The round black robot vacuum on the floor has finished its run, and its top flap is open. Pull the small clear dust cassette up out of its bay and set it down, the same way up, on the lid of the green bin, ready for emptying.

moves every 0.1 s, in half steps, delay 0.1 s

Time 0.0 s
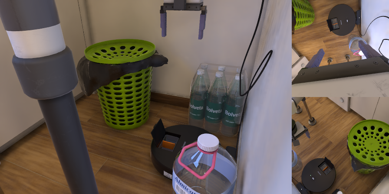C529 R526541424500600500590500457110e436487415

hold
R500502500
R500510500e500510500
R500518500e500520500
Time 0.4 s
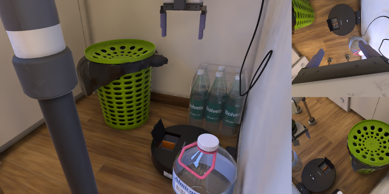C529 R526541424500600500590500457110e436487415

R500528500e500528500
R500534500e500534500
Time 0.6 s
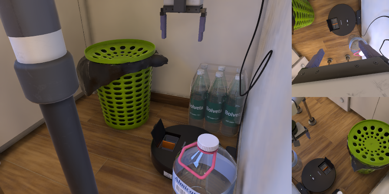C529 R526543424500600500590500457110e436489415

R500544500e500540500
R500552500e499544498
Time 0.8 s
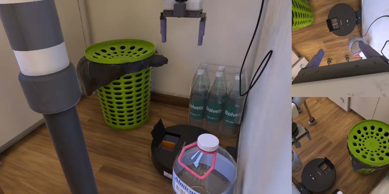C529 R526547424500600500590500457110e436492415

R500550500e501544498
R500542500e499542498
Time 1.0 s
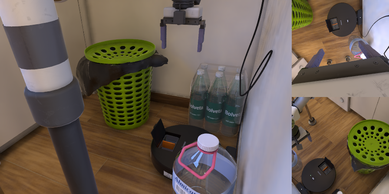C529 R526552424500600500590500457110e436497415

R500538500e500540500
R500540500e500540500
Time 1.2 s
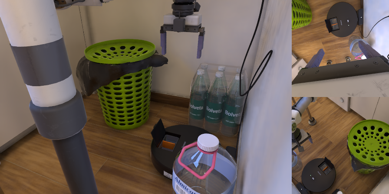C529 R526557424500600500590500457110e436502414

R500538500e500540500
R500540500e500540500
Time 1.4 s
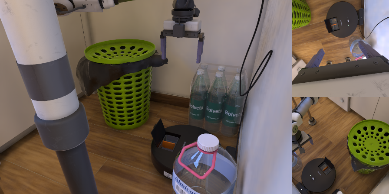C529 R526561424500600500590500457110e436506414

R500540500e500540500
R500538500e500540500
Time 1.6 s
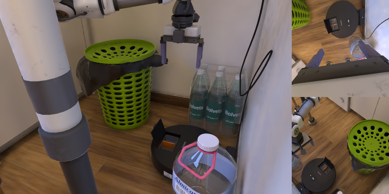C529 R526566424500600500590500457110e436511414

R500536500e501540502
R500540500e501542502
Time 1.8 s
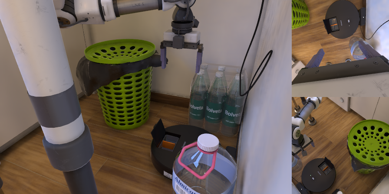C529 R526570424500600500590500457110e436515414

R500544500e500544500
R500546500e500544500
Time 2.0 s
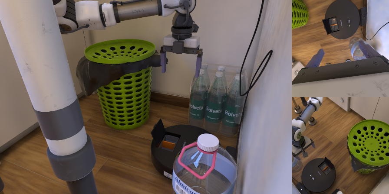C529 R526574424500600500590500457110e436519415

R500544500e500544500
R500544500e500544500
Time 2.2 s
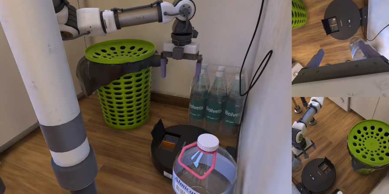C529 R526579424500600500590500457110e436524414

R500542500e500542500
R500542500e500542500
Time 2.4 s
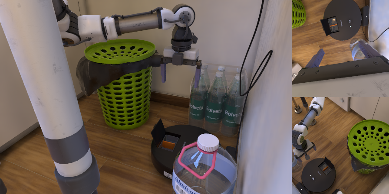C529 R526584424500600500590500457110e436529414

R500542500e500542500
R500542500e500542500
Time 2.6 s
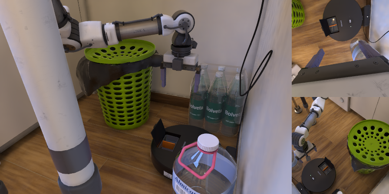C529 R526588424500600500590500457110e436534414

R500542500e500542500
R500540500e500542500
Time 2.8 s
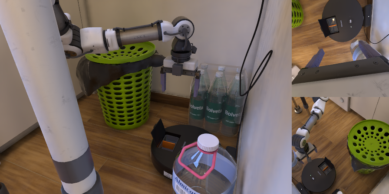C529 R526593424500600500590500457110e436538414

R500540500e500542500
R500538500e500540500
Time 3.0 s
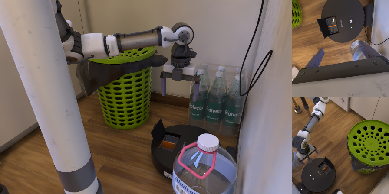C529 R526598424500600500590500457110e436543414

R500534500e501538502
R500526500e499532504
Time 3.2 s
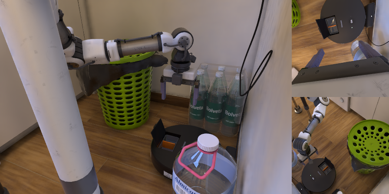C529 R526602424500600500590500457110e436547414

R500516500e499522502
hold
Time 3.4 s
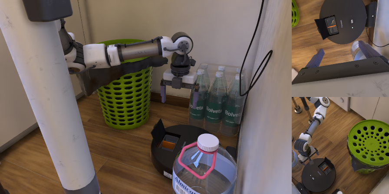C529 R526605424500600500590500457110e436551415

hold
hold
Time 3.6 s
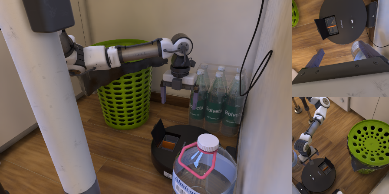C529 R526605424500600500591500457110e436552415

hold
hold
R495506512500490500460
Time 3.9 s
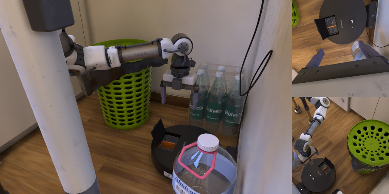C529 R526605424500600500590500457110e436552415

R490510522500478500460
R489518526500466500460
